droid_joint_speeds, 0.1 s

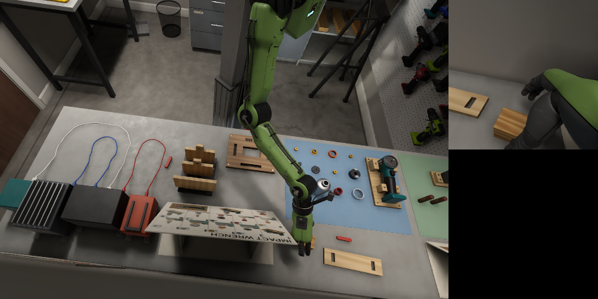R joints 18 24 64 -47 69, 598 -419 78, 35 18 -92, 48 -88 1, 89, tips 15 -5 124, 24 99 125, 6 99 125, -10 40 66. Torso joints 926. Base. Camera 424 -753 940, -28 38 -88, 71 70 7

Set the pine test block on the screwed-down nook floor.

[0.07, -0.06, -0.40, 0.39, 0.02, 0.18, 0.000, 0.000, 0.000, 0.000, -0.011, 0.000, 0.000, -0.010, 0.000, 0.000, 0.000, 0.000, 0.000, 0.000, 0.000, 0.00]
